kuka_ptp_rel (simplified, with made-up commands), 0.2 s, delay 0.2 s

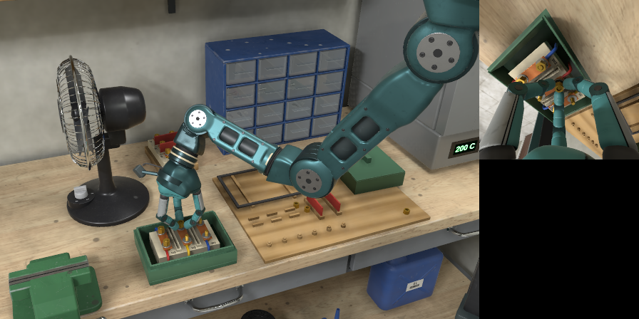R joints -8 26 81 37 -92 114, 529 127 76, 0 -1 -100, -17 -99 0, 16, tips 0 -16 151, 14 8 151, -13 8 152. Torso joints 824. Base. Camera -112 836 833, 48 -70 -53, -82 -57 2

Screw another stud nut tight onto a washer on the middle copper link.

PTP_REL {A1 0.07, A2 -0.09, A3 0.28, A4 0.16, A5 -0.51, A6 -0.37}
GRIP(0.0)
SET_thumb({thumb_x 0.0, thumb_y 10.6, thumb_z -6.0})
SET_index({index_x -13.8, index_y -7.3, index_z -9.1})
SET_middle({middle_x 13.3, middle_y -6.7, middle_z -9.7})
